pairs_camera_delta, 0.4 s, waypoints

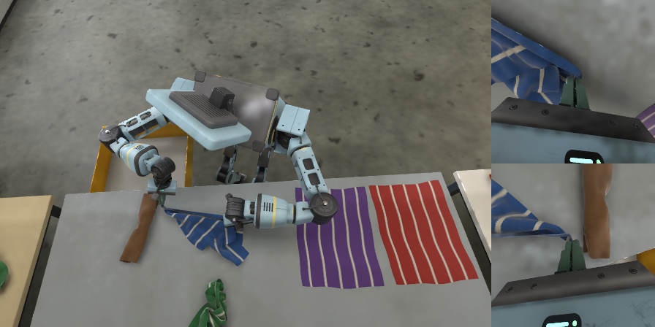R -369 167 1193, -24 71 66, -96 -9 -25, 2. L -25 264 1159, 6 48 88, 98 -18 4, 2. Base. Camera 2000, -5 -45 -89

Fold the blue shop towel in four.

R: position x=+0 y=-2 z=-4 rotation rx=-1.5 ry=+4.9 rz=+3.8 grip=-2 | L: position x=+0 y=-2 z=-6 rotation rx=+0.2 ry=+3.3 rz=+6.1 grip=-2 | base forward=+0 left=+0 turn_left=+0.0
